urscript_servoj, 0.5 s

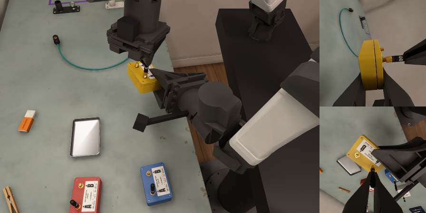R joints 36 28 64 74 85 -25, 395 -63 195, 13 21 -97, -88 48 -2, 7. L joints 48 30 142 -74 74 -105, 385 -71 130, 43 -89 -13, -14 -21 97, 27. Camera 381 296 559, -2 -56 -83, -100 2 1
servoj([0.6223, 0.4957, 1.1137, 1.2980, 1.4776, -0.4360]) # right
rq_move(230) # right
servoj([0.8386, 0.5276, 2.4806, -1.3001, 1.2914, -1.8338]) # left
rq_move(162) # left

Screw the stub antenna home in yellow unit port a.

servoj([0.4972, 0.4618, 1.1969, 1.2541, 1.4249, 0.5522]) # right
rq_move(255) # right
servoj([0.8395, 0.5276, 2.4806, -1.2916, 1.2774, -1.8441]) # left
rq_move(196) # left
